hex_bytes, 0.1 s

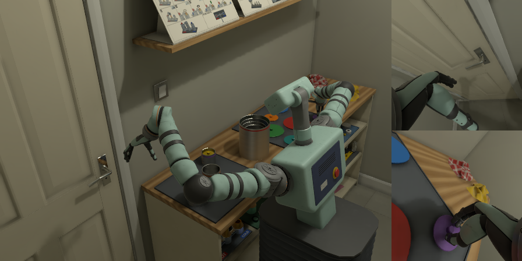R 662 1134 2061, 0 100 0, 49 0 87, 22, tips 13 22 105, 20 57 106, 5 57 105. L -250 802 1200, 0 100 0, 100 0 -8, 81, tips 13 10 103, 18 -89 104, 3 -90 105. Base. Camera 1168, -3 50 86, 100 6 0

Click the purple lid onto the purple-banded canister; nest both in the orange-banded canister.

803800817800800800D358008008008007EF8008047F1800800800800800800800000800800800800800800800800800800800800
